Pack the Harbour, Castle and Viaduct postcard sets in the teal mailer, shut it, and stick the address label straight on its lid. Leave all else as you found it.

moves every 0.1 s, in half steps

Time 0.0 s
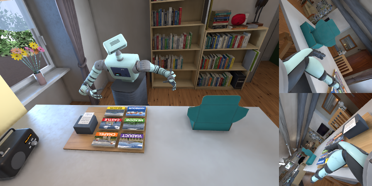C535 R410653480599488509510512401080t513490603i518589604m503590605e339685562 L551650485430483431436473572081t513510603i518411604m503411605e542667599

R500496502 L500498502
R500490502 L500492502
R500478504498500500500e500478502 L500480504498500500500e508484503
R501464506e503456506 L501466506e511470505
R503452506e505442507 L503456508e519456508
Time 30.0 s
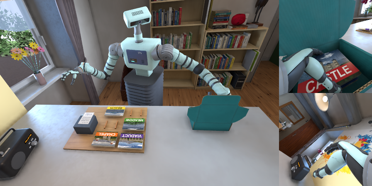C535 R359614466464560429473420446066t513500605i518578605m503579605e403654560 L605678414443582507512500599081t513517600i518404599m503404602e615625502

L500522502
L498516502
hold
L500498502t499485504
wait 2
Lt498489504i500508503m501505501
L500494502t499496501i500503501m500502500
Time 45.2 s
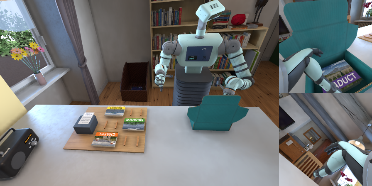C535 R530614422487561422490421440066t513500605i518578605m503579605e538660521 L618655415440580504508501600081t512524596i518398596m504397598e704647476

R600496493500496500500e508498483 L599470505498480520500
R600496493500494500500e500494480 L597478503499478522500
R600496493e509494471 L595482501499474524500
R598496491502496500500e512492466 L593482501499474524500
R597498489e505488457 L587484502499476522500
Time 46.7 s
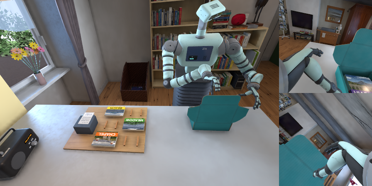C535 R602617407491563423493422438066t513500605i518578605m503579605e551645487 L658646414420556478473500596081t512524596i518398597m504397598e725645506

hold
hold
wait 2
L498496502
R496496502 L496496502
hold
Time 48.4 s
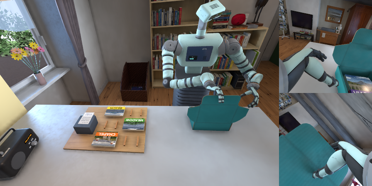C535 R601625391491562422493422438070t513498605i518580605m503581605e549641482 L658646414420556478474500596066t512503604i518424605m504424605e725645506

R498514498488500501500 Lt500495500i500512500m500512500
R499504508482500502500 Lt500491500i500512500m500512500
R499502510476500503500 Lt500489500i500505500m500510500
R499502510470500503500 Lt500488500i500505500m500505500
R499504510468500504500 Lt500489500i500504500m500503500
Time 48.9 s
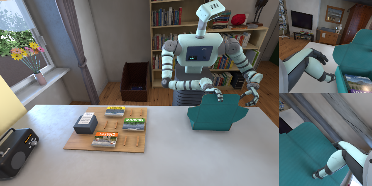C535 R601626393490548413494412453072t512497605i518582605m503581605e547643484 L658646414420556478474500596041t512491605i518437605m504439605e725645506

R499506512468500504500i500497501e487502506 Lt500494500i500501500m499500500
R499506512468500504500t501502500e488500503 Lt501496499i500504499m500503499
R499508510468500504500i500496501e495504507 Lt500499500i500501500m500501500
R499512510470500505500i500495502 Lt500498500
R500516514472500505500i500493502 Lt501491499i500505499m500502500
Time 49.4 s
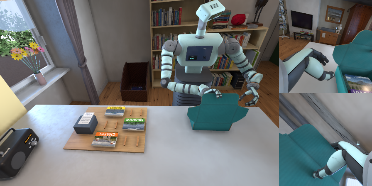C535 R601626396488519403498402481073t513499604i518587604m503581605e546644486 L658646414420556478474500596031t513483604i518441605m504440605e725645506

R500524516478498502500i500491502 Lt500498500i499500500m500500501
R500532518484498502500i499488503 Lt500496500i500502500m500501500
R500536518488500501500i499488502 Lt500502500i500497500m500499500
R500534516492502501500t500499500i500490502 Lt500501500i500498500
R499536512494502503500
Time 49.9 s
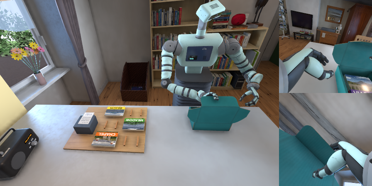C535 R602634400489508401499400492068t513498604i517577606m503581605e547647489 L658646414420556478474500596027t513481604i518441605m504441605e725645506

R499536508494500501500
R498532504494500501500i500497500
R498524502494500501500i500499500
R498514502i500499500
Ri500497500
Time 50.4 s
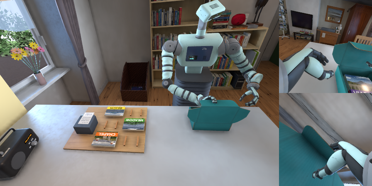C535 R602641401489503401500400497071t513498604i518581606m503582605e549649491 L658646414420556478474500596028t513481604i518440605m504440605e725645506

hold
Rm500499500
R498496502t500503500i500498500m500499500
R499486506502500500500t500509500i500499500m500499500
R500474514506500499500t500512500m500501500
R500456534508502499500t500512500m500501500
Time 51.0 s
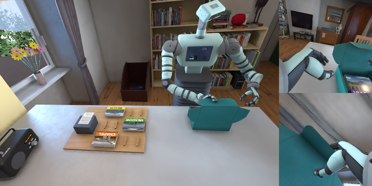C535 R602639402489505401500400495065t513503605i518581605m503581605e548649492 L658646414420556478474500596028t513481604i518440605m504440605e725645506

R502444556508502499500t500511500i500500501e472506517
R505452580510500497500t500507500i500498500
R504470592511498495500t500507499i500491501m500495500
R486486568513496486500t501520496i499480500m500489500
R466498536515494476500t503533488i499472497m500483499
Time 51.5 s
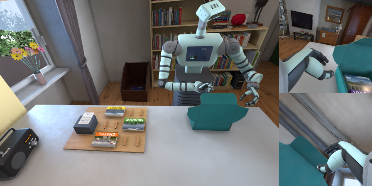C535 R602630421491517402494402483041t513521604i518571606m503577605e541654502 L658646414420556478474500596028t513481604i518440605m504440605e725645506

R455504515517492472500t499496501i500503499m500499500e469506532
R452502505519490470500t499487504i501508500m500499500
R452502503519492470500i501505500m500496500
R454502503517492470500i500495500m500488500
R454502503517492470500i500495500m500489500
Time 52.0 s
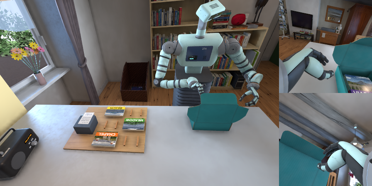C535 R590632423507535407470411465033t513520605i518565605m503566605e533655511 L658646414420556478474500596028t513481604i518440605m504440605e725645506

R452502503519492470500i500495500m500495500e467496526
R452504503519492470500t500509498i500495499m500499499e462492522
R452504501517490472500t500499500i500497500m500499500
R452504501517490472500t500498500
R454504503519492470500
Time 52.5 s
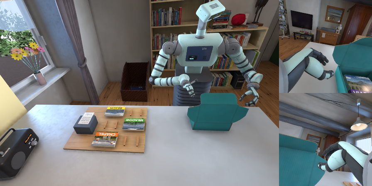C535 R578634423527546415452431447026t513521604i518559605m503560605e522653518 L657646414420556478474500596028t513481604i518440605m504440605e725645506

R454506501519492470500
R455506497519492472500
R457506493519490472500e457472507
R460508486519490472500e454466499 L500496500500500502500
R462510480519490472500 L501492490500498504500
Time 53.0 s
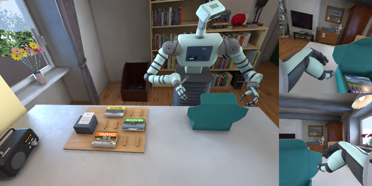C535 R567636422548550428441457431027t513519605i518559605m504560605e511646522 L657646414420556478474500596028t513481604i518440605m504440605e725645506

R463510478521490473500 L501488478497494508500
R463510478521490473500 L501482454496488515500
R463510476521490473500 L500478432494486517500
R463512474521490473500 L489480421496488515500
R466510468519492474500 L477488422497492508500
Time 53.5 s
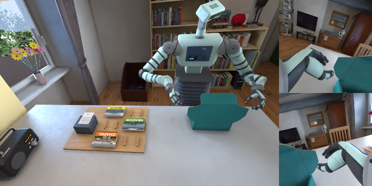C535 R559640416566548442441485421027t513519605i518559605m504560605e500635519 L657642401417546470466500594028t513481604i518440605m504440605e718648496

R482504448514494480500 L477494442
R498500432509496489500 L484496466
R508498443e512484444 L494496485
R508498467
R505496487
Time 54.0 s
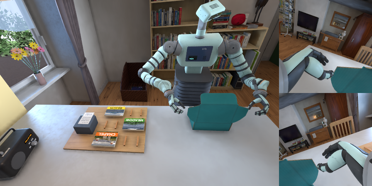C535 R556642401574544449443500418027t513519605i518559605m504560605e500628507 L653641389416544468464500593028t513481604i518440605m504440605e713649488

hold
R500498502
hold
hold
hold
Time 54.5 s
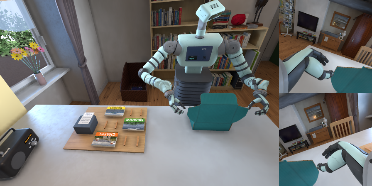C535 R556641400574544449443500418027t513519605i518559605m504560605e501629506 L653641390416544467464500593028t513481604i518440605m504440605e713649488

R502498502
R504498502
hold
hold
hold
R512496503t500505500i500495500m500495500 L490498503t500496500i500504500m500505500
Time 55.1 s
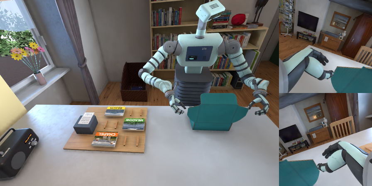C535 R557642400574544449443500418027t513519605i518559605m504560605e501629506 L653641390416544467464500593028t513481604i518440605m504440605e713649488

R524494501 L478496504
R536494500t500505500i500495500m500495500 L467496508t500496500i500504500m500505500
R542494499t500504500i500495500m500495500 L459496509t500497500i500504500m500505500
R534494502t500504500i500495500m500495500 L465496508t500497500i500504500m500505500
R523496505t500504500i500495500m500495500 L477496507t500497500i500504500m500505500
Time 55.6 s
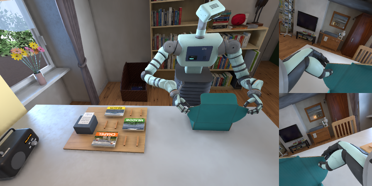C535 R566641400574544449443500418013t513526605i518552605m504552605e507633503 L645641391416544467463500593016t513476604i517447605m504448605e706652487

R511496509t500505500i500495500m500495500 L489498507t500497500i500504500m500505500
R505496509t500505500i500495500m500495500 L497498508t500497500i500504500m500505500
R503498510t499505500i500494500m500499500 L501498510t500496500i500504500m500505500
R503498510t499505500i500494500 L501496512i500504500m500506500
R503496512500502500500t500504498i500497498m500497498 L500496514500498500500t499496500i500505500m500500499
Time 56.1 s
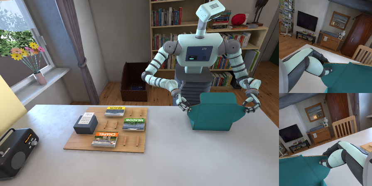C535 R568641402574544449443500418003t513531605i518545606m503549606e507635504 L643641393416544467463500593006t513471604i517452605m503454606e705653488

R506496513500506500500t501508497i499495497m500494498 L498496514500494500500t500501500i500505500m500499499
R510498517500514500500t502513494i499493495m500494497e521526508 L496498519500484500500t500499500m500502499
R514496520500524500500i499493497e537540510 L493498523500476500500t501495499i500502499m500506499
R519496524500530500500m501493497 L487496528500470500500t501490497i500504498m500508498
R525496525500532500500t503510496 L481496530500468500500t502487495i500506496m501508496
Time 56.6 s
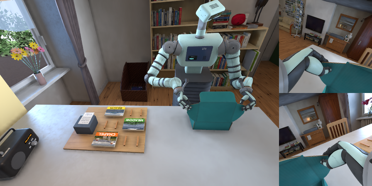C535 R570641406564544438430500428000t511535603i517544605m503549606e515643507 L642641397423544454448500586001t512468604i518457605m503453607e694659495

R533496522498534500500t504509497i500492497 L475496529500466500500t502490496m501509495e411524534
R537496520498536498500 L469496526500464500500t503493498i499507497m501510495e420516525
R542496515500536498500t505506498i500489495m500491496 L462496522500466500500t504495499i498509496m500511495e429508516
R541498509500534500500 L462498516500468500500i498510496m500509496e438502507
R537498504500530500500t504508497m500495498 L465498512500470502500e450500500
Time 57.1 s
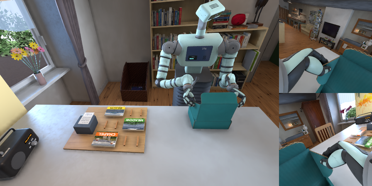C535 R577641410541544420411500455000t513534603i519545605m504545604e539656507 L636641403442544431424500564000t513467604i517455605m503456605e674663502

R532498500500526500500 L467500510500474500500t502491496m501505497e459498493
R532498496500524500500t502511496i498491496m499498499 L468500506500476500500e464496486
R530498495500522500500 L468498502500478500500i500508497e470494481
R522498498500516500500 L474498501500486500500e480494482
R516498498500508500500 L478498501500494502500t499491497e490496487
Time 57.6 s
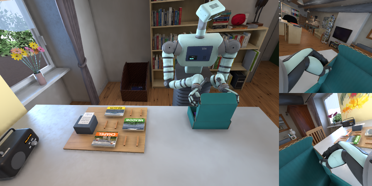C535 R583641409522544413403500476001t515533604i517548606m503546605e557657505 L630641404460544420411500545001t515467603i517453605m504454606e665662499

R512498499
Lt498492498
Rt500510497m501495498
hold
R508500501t499511496i500486495m501494498 L490500501498504500500t498492497i500512496m500510496
R507502507498496498500t499512496i500485495 L491502509498502502500t498491496i500513495m500511495
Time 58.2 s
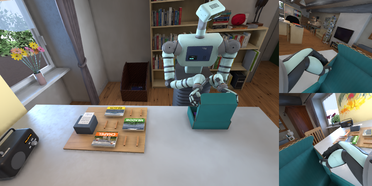C535 R584641409519544412402499478002t515534604i517549606m503548605e558657504 L630641404461544419410500543002t514467604i517451606m503453606e665662498

R506506517496494496500m501493497 L492506517496502502500e515504506
R507512527494492497500 L491512529494500505500e524506515
R508518535492492497500 L492518537493500505500
R509526539492492497500 L493524541493502505500
R509532539492494497500 L493532543493504505500
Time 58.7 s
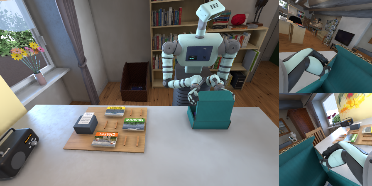C535 R584644417523538410403499475003t513534604i520550607m504548606e554660513 L630644412463537415408500540001t513467603i518452606m502454606e670663505

R508540537489496495500e470510540 L495540543491504505500
R508548537489496495500e470508538 L495546541491504505500
R508556531489496495500e483508544 L496554535491504507500i499515494
R507560525487496495500e513512561 L495558531489504507500i499513495
R508552519490496497500t502512495i497483493m500495498e534512569 L497552523491504505500e520498532
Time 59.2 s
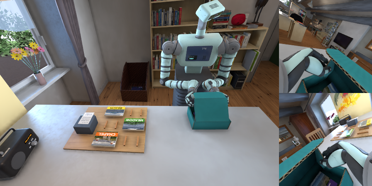C535 R585657427524526406403500475002t513533604i520549607m504546605e550663527 L630656422461526412409500540001t513468603i518453606m502456605e679664517

R508540513494498499500e541508558 L496540515494504503500m501507497e493498543
R505524507e528504535 L495524509498504502500t500489496i499514494e486498534
Re510500513 Le495500513
R502500502500496500500 L496502500i499512495
Rt501513495m500498499
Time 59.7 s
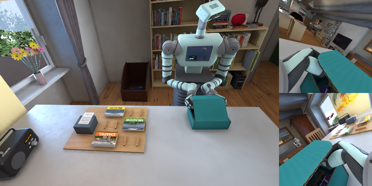C535 R585663428525522406403500475001t514533604i518548606m504544605e556664535 L630662424460522411409500541001t513468603i519453605m503457605e677664523

hold
Rt500510496i499488495m500499499
Rt500503499i500496499m500499500
R504500504t500499500i500501500m500501500
R505500506t500499500i500501500 L498500500
R503498506t500498500i500501500m500502500 L500500500
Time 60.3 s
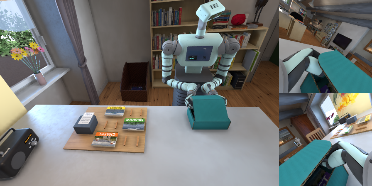C535 R586663429525522406403500474004t514532604i519552607m504546605e556664535 L631662424460522411409500541000t513468603i519454605m502457605e677664523

R501498508t500497500i500501499m500503500 L504500502502504500500i498514494
R500496514t500494500i499504499m500507500 L508498501502506500500
R499494528t499489500i499509498m500512500 L508498501502506498500
R497492543i499509498m500511500 L508500501502506498500
R481482548501496508500m500508500 L508500501
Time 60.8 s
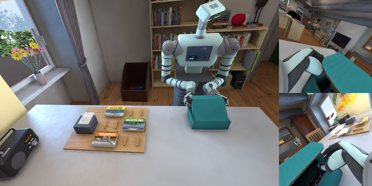C535 R585662434526523406404500474024t513522604i518560605m504558605e555664541 L633662423457524413410500544000t512469604i517457604m502457605e681663523

R463474543504494518500i500501500m500504500 L506500501t500487496i499510495
R448468524507490525500i500498500e451492528
R442462507508488531500i500497500m500499500e445490512
R451458497508488533500i500498500 Lt500486495i500508497
R467456494508486533500 L502498500
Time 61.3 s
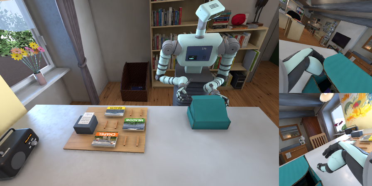C535 R572653440528537411411476462028t513519604i517560605m504560605e541662546 L633662423457524413410500544000t512470604i516458604m503458605e682663523

R485454490508486533500
R501450488508488533500
R507450487508488533500e474494451
R509450487508486533500e474492447
R509450487510486533500e480490446
